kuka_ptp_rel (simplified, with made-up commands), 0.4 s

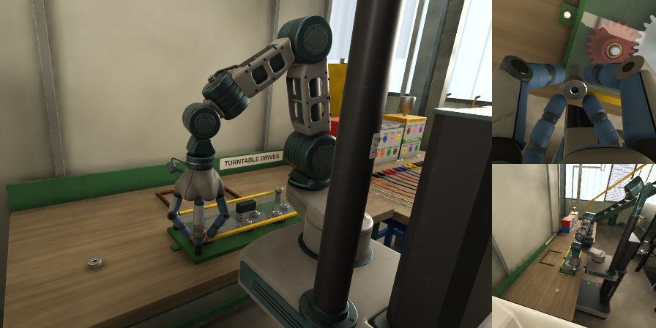R joints 23 -99 5 130 0 45 -166, 279 218 77, 0 1 -100, -46 -89 -1, 36, tips 0 -27 157, 27 0 157, 0 28 158, -27 0 158. Torso joints 584. Base. Camera -290 505 443, 77 -56 -30, -57 -82 6

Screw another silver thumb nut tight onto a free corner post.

PTP_REL {A1 -0.06, A2 0.01, A3 0.24, A4 -0.09, A5 0.10, A6 0.22, A7 2.03}
GRIP(19.7)
SET_thumb({thumb_x 0.0, thumb_y 5.3, thumb_z 0.0})
SET_index({index_x -5.7, index_y 0.0, index_z 0.0})
SET_middle({middle_x 0.0, middle_y -7.0, middle_z 0.0})
SET_ring({ring_x 6.3, ring_y 0.0, ring_z -0.1})
